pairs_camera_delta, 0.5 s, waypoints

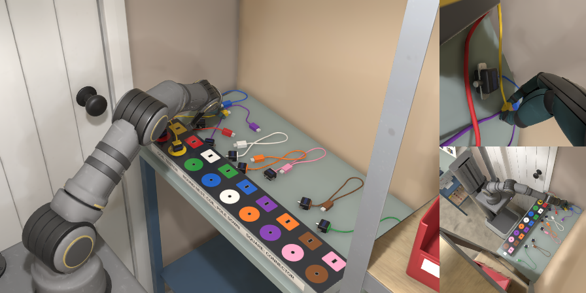R 2 -91 1599, 49 48 73, -37 -64 67, 3, tips 12 28 105, 14 51 106, 5 37 60. Base. Camera 1838, 1 -76 -65

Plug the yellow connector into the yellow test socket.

position x=+0 y=+0 z=+0 grip=-3 thumb thumb_x=+1 thumb_y=+9 thumb_z=-3 index index_x=+1 index_y=-8 index_z=-2 middle middle_x=+0 middle_y=+0 middle_z=-5 | base forward=+0 left=+0 turn_left=+0.0
